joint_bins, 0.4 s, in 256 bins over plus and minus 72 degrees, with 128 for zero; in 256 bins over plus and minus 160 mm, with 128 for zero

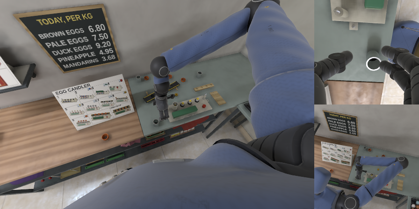R joints 94 35 -115 134 -72 -13 1, 495 -141 115, 0 -1 -100, -100 -8 0, 50, tips 0 -37 177, 15 36 178, -15 36 178. Torso joints 813. Base. Head -14 56. Camera 125 -23 796, 54 -13 -83, -25 -97 0

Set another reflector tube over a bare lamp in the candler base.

122 120 128 127 128 122 135 85 128 128 128 128 128 128 128 128 128 128 128 128 128 128 128
